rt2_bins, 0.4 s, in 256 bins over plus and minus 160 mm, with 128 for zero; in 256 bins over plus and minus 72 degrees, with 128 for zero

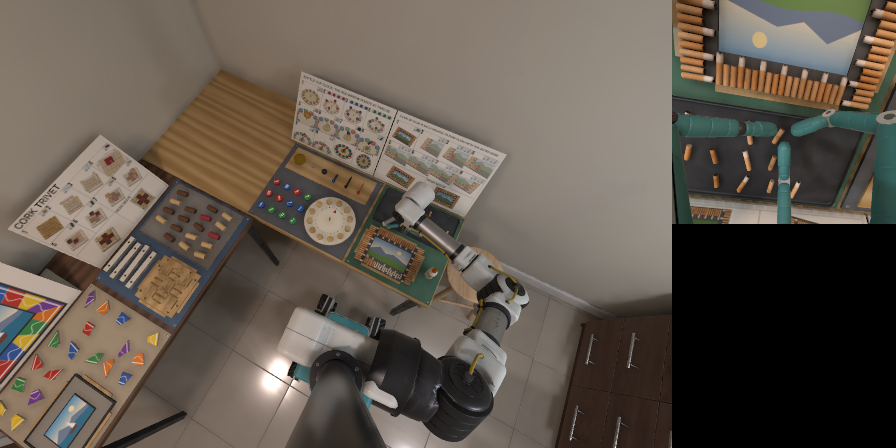R 528 -46 18, 1 3 -100, 42 91 3, 18, tips 0 -16 167, 13 8 167, -13 8 168. Camera 29 16 1178, 33 15 -93, 39 -92 0

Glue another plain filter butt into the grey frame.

0 136 126 123 126 128 126 228 128 128 128 128 128 128 128 128 128
